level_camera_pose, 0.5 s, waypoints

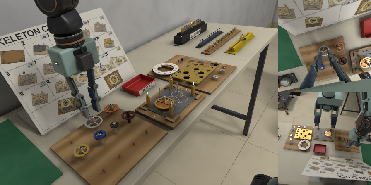R -170 325 461, 1 100 0, 67 0 74, 24. Base. Camera 396, -6 53 84, 99 11 0
R458581365501600500567500574024 B500500500

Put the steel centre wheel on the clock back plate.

R457588365500600500566500575024
